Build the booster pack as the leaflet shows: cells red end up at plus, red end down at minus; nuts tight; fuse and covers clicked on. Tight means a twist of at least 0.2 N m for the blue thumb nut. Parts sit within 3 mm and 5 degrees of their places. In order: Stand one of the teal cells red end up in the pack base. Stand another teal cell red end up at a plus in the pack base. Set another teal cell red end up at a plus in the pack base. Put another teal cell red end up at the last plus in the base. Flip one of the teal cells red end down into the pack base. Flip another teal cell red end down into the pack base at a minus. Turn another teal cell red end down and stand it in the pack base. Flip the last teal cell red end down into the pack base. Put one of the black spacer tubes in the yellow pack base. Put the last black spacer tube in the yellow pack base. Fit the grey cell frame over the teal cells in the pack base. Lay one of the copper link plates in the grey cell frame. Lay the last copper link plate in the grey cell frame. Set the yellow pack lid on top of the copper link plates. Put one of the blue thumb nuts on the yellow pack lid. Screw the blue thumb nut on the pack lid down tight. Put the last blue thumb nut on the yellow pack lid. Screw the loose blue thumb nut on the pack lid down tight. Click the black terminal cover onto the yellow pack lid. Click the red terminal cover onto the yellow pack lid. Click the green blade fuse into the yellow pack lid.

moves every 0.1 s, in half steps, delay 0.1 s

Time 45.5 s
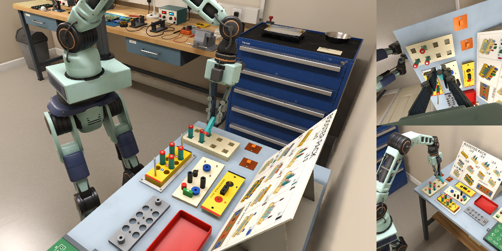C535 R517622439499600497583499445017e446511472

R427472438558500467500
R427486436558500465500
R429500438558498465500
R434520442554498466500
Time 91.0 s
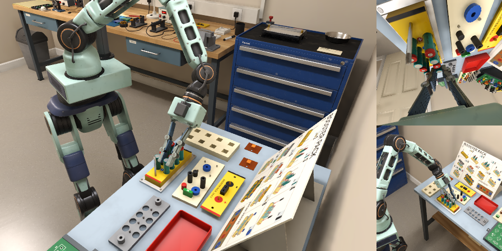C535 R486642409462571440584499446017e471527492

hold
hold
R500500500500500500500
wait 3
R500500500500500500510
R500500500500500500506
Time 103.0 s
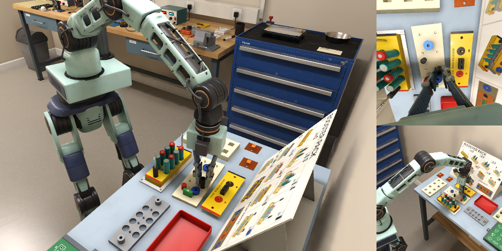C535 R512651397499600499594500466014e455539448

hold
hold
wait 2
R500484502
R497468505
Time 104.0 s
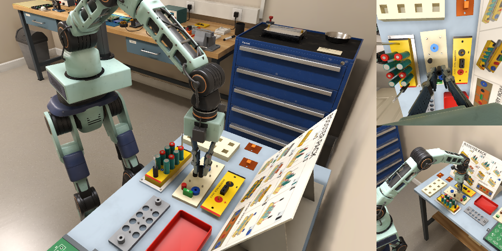C535 R509639404500600499594500466014e448524455

R462442586502496502500
R460448588
R460458586502498502500
R464470578
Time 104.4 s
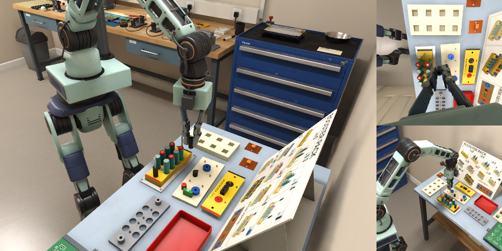C535 R501627422500600498595499468014e439509468

R474490558502498500500
R485506532
R493508513
R499504504502500502500
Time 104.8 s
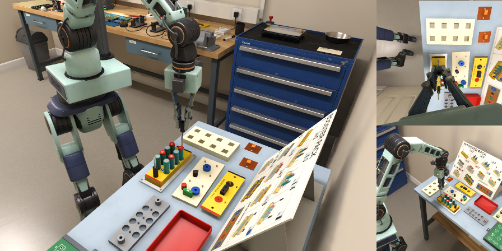C535 R496625433500600499595500469014e436504473

hold
hold
hold
R500504500
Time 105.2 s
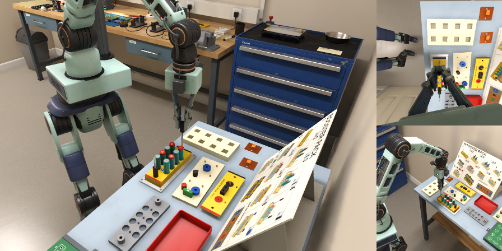C535 R496626433499600499595501469014e436505472

R500510500
R500512500
R500512500
R498512500
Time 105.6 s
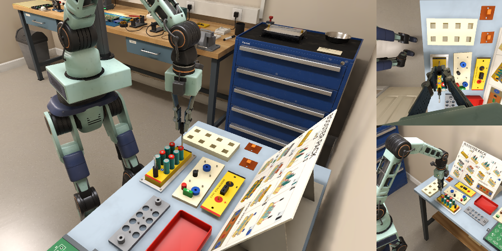C535 R496628433499600499595501469014e437506472

R500510500
R500508500
R500506500
hold
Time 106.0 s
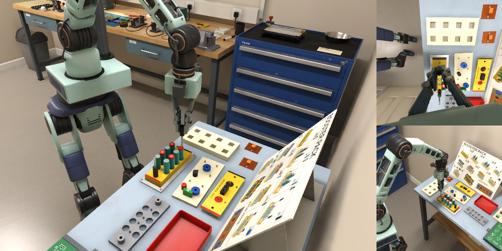C535 R496630433499600499595501469014e438506471

hold
R500510500
R500524500
R500538500
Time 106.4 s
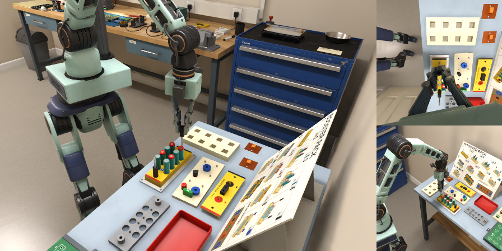C535 R496631433499600499595501469014e439507470

R500546500
R500552500
R500550500
R500540500
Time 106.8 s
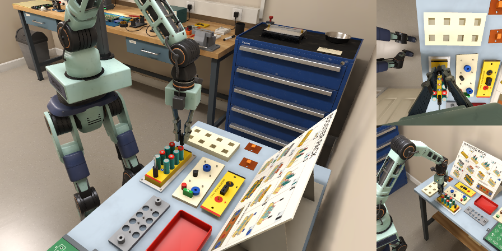C535 R496642433499600500595501469014e443512467

R500526500
R500514500
hold
hold
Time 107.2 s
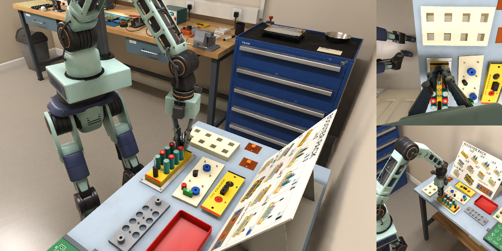C535 R496647433499600499595501469014e445513466

R500500500500500500510
R500500500500500500508
hold
hold
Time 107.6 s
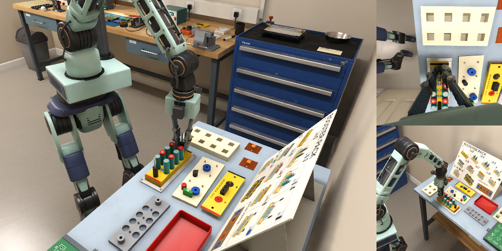C535 R496647433499600499595501469022e445513466

R500498500
R500486500
R500470500
R497452493
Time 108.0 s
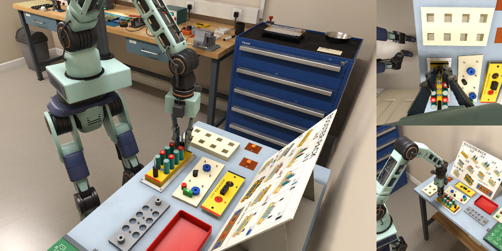C535 R496644433499600499595501469022e444512467

R493440482500502500540
R485438456500506500540
R476444430500508500540
R469456412500510500538e470500469
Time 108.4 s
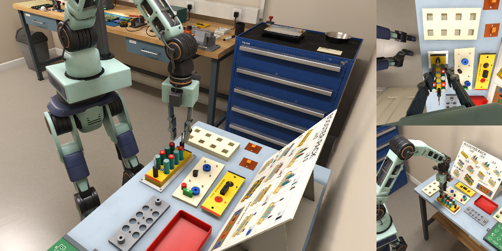C535 R492629422499600499594500465051e437508468

R465470403502510500500e477508461
R465482401502510500500e486516458
R466490399500512500500
R463500401498512500500
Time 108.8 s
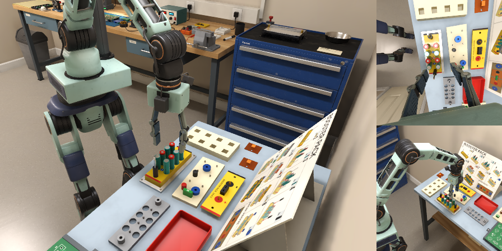C535 R485626403499600500591501458069e433511458

R465506401498512500500
R465516401498512500500
R465526403500510500500
R468538408500510500500
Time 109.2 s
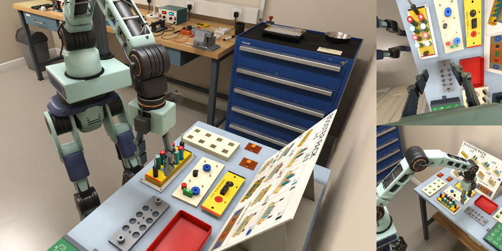C535 R476629382499600500587501451069e433520447

R471550414498510500500
R477564432498508500500
R482570449498506500500
R491560474
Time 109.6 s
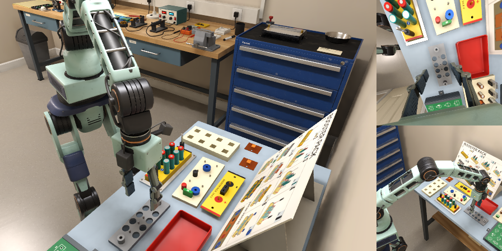C535 R471642367499600501584501445069e433534436

R498540491
R500520498
R500506500498500500500
hold
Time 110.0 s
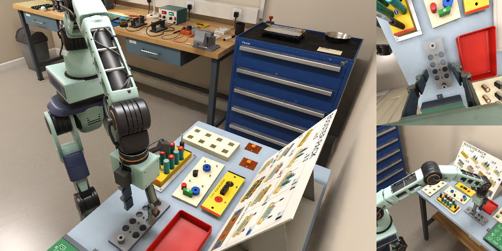C535 R470648365499600500584501445069e434537434

hold
R500510500
R500520500500502500500
R500530500
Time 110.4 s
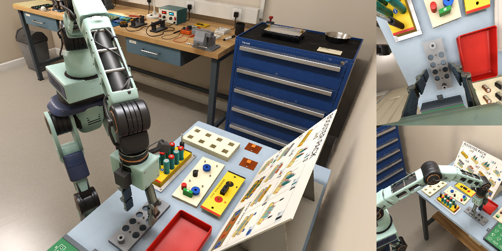C535 R470650365499600500583500445069e434538434

R500534500
R500532500
R500522500
R500512500
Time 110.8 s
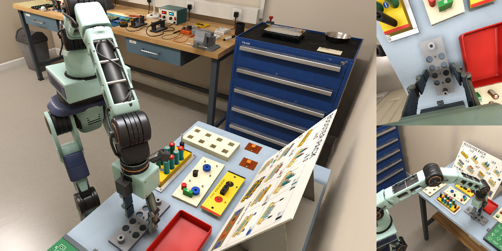C535 R470656365499600500583500444069e435541432

hold
hold
R500500500500500500481
hold
hold
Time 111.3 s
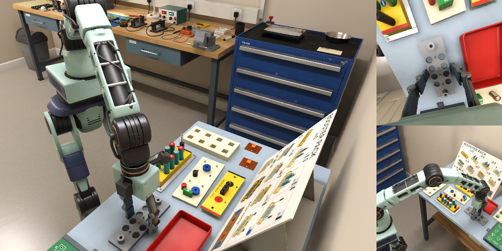C535 R470657365499600500583500444063e435541432

hold
hold
hold
hold
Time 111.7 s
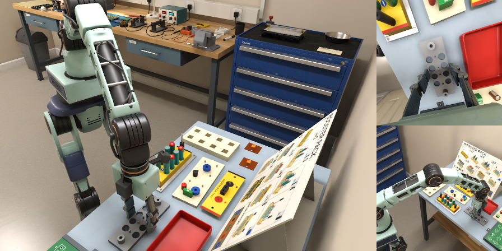C535 R470657365499600500583500444059e435541432

hold
R500484500
R500464502
R501436504
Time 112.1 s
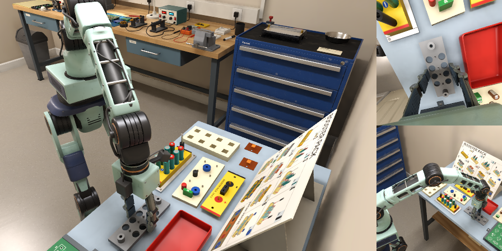C535 R470653366499600500583500444059e435539433

R503416513
R509408535
R515416556e490432547
R523430576500498502500e491432555
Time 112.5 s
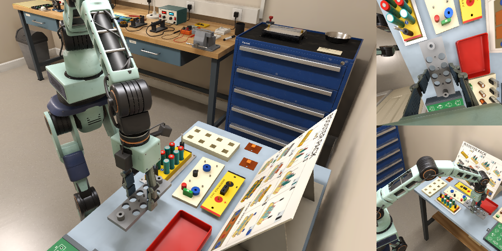C535 R472635373500600499583500444059e433526442

R525446589e496438558
R527462597
R528472602
R528486602502498500500
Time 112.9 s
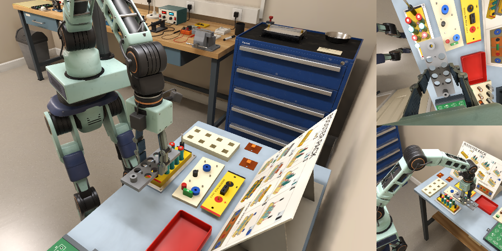C535 R478625393499600498583500445059e432513456

R529496600
R529506600
R527514589
R516520560
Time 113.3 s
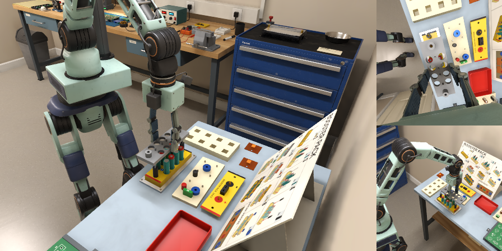C535 R485626414499600498584500446059e434507466

R509520535
R503514515
R501504504502500500500
hold
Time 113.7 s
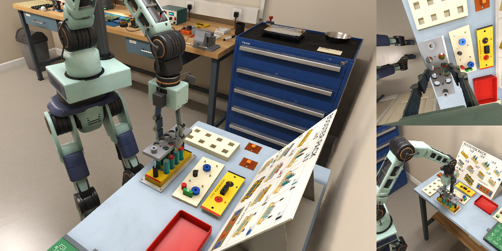C535 R486629419499600499584501446059e435507467

hold
R500500498
R500504498
R501508496500500498500
R500510498
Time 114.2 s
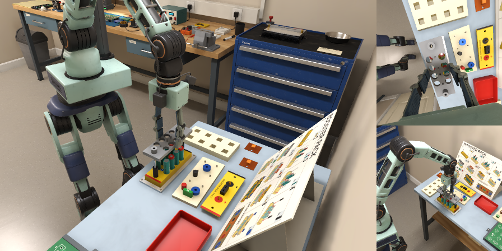C535 R486630418499600500584501446059e435507466

R500510500
R502510500
R500510500
R500510500
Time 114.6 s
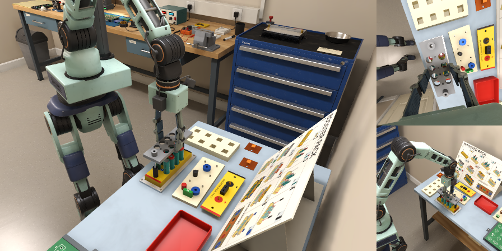C535 R486632418500600500584500446059e436508465

R500512500
R500512500
R500510500
R500510500
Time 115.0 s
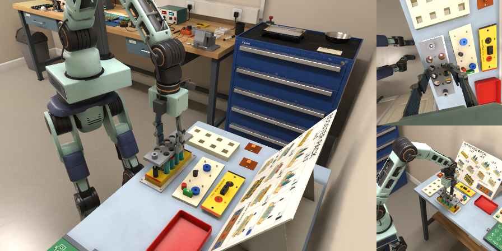C535 R486635418500600500584500446059e436509464

R500512500
R500512500
R500510500
R500510500
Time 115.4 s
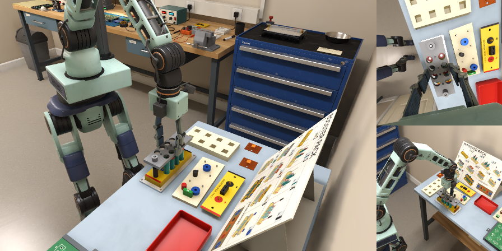C535 R486637418500600500584500446059e437510464

R500510500
R500512500
R500512500
R500512500
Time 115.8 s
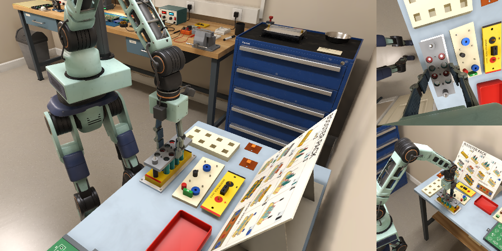C535 R486640418500600500584500446059e438511463

R500508500
R500504500
hold
hold
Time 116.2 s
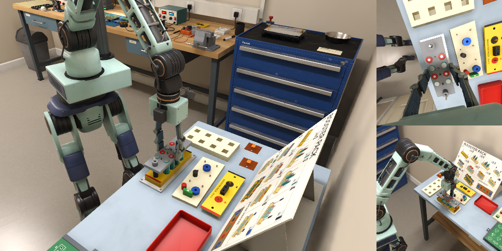C535 R486641418500600500584500446059e439511462

R500502500500500500510
hold
hold
hold
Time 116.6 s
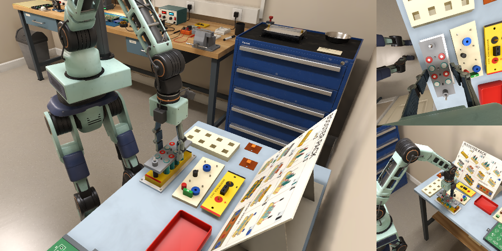C535 R486641418500600500584500446069e439512462

R500494500
R500482500
R506470501
R518464502
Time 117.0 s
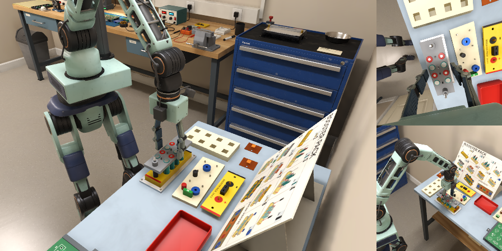C535 R487638418500600500584500446069e438510464

R538468506500498500460
R563482509500498500460
R585498511500498500460
R598508512500498500463
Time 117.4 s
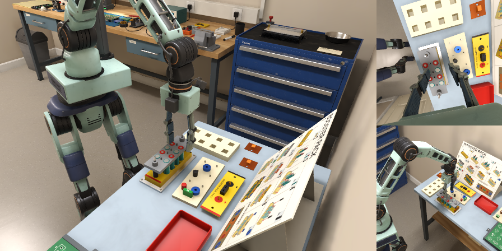C535 R499633420500600499585500447046e443513465

R601514515
R597518514
R597522514500498500500e557560491
R598526512
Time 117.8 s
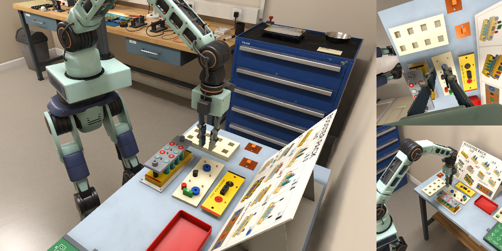C535 R521637422499600500585501448022e456525463

R598530512
R595532513498498498500
R593536513
R584538509
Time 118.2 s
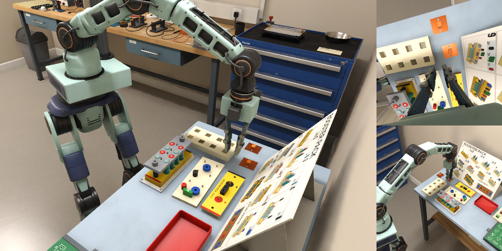C535 R542644425498600499586501448022e470543463

R570536508
R546532505
R524522501
hold
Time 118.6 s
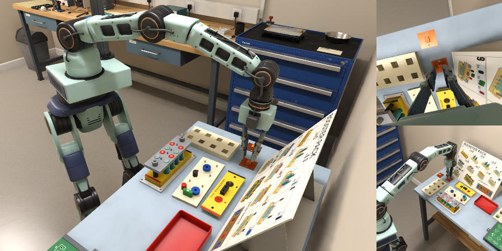C535 R552651426499600499586501448022e477560464

hold
hold
R500500498500498500500
hold
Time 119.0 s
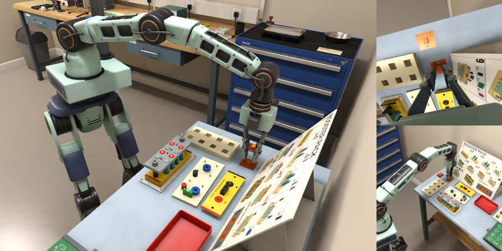C535 R553651426499600499586500449022e477560464

hold
R500510500
R500520500
R500526500
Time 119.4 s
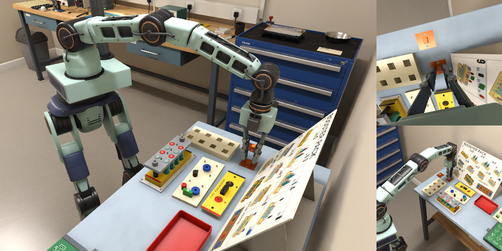C535 R553653426499600499586500449022e477561464

R500524500
R500514500
hold
R500504500500500500478
hold
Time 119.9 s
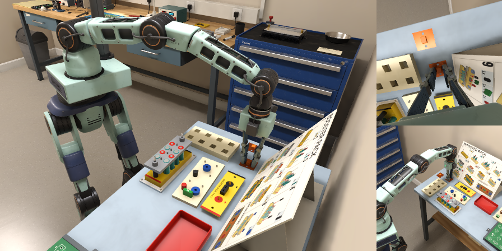C535 R553656426499600499586500449022e477563464

hold
hold
hold
hold
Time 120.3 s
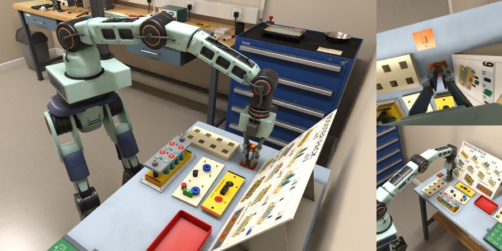C535 R553656426499600499586500449012e477563464

hold
hold
R498486500
R492466500
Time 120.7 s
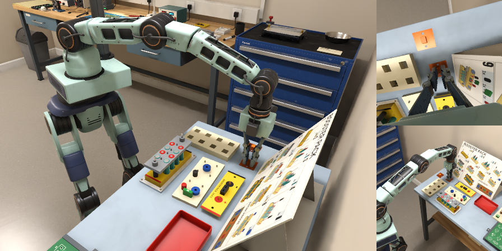C535 R553656426499600499586500449012e477562464

R468442497
R440434496
R419434496
R407438495502502500500
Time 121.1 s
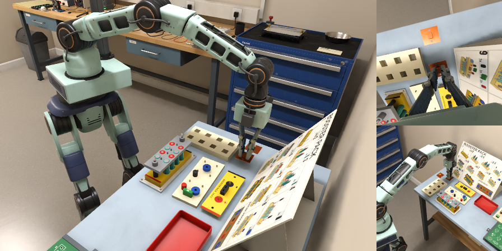C535 R544644426500600499586499449012e469540464

R401448496
R399454496502502502500
R397460495e432424504
R395466495502502502500e429434506
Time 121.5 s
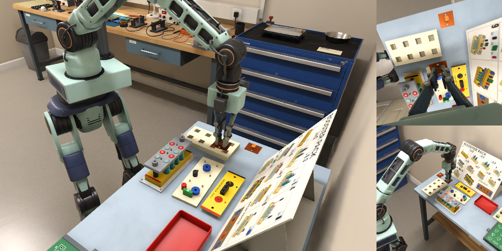C535 R523633425501600499585499448012e453520466

R391476494502502502500e431440508
R391484496e436448511
R403504496500502502500e449464508
R417522495
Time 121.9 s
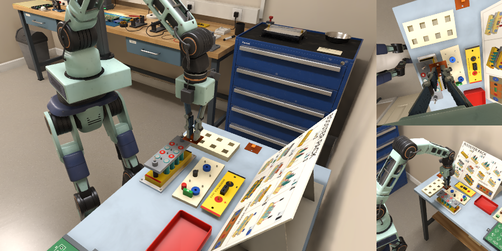C535 R499628424501600499585499447012e439508468

R450532496
R478532499
R494522501
hold
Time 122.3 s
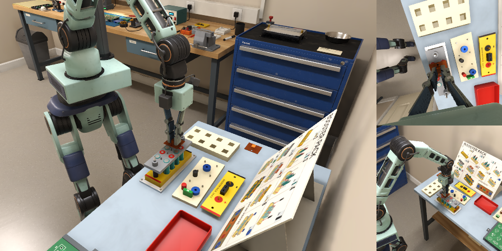C535 R490635424500600500585500447012e438508467

hold
hold
hold
R502504498500502500500
R502508498
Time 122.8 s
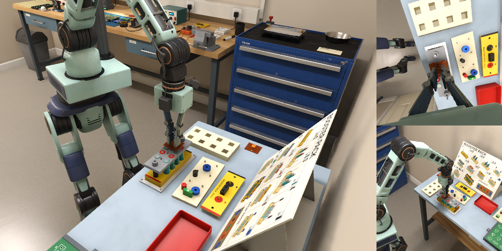C535 R490635424500600499585500447012e438508467

R500510498500502500500
R500510498
R500510500
R500510500
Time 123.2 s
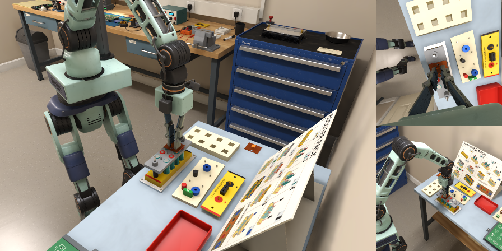C535 R490637423500600499584500446012e439510466

hold
hold
R500502500500500500510
hold
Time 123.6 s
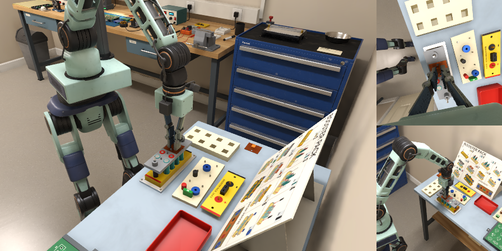C535 R490638423500600499584500446012e439510466

hold
hold
R500500502
R500488502
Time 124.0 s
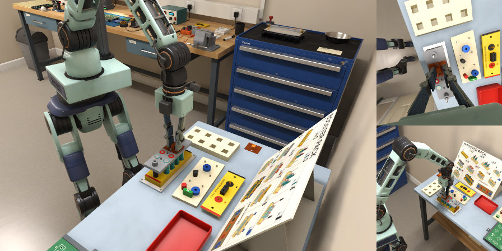C535 R490638423500600499584500445021e439510466

R502472502
R519460506
R542456515
R569470524
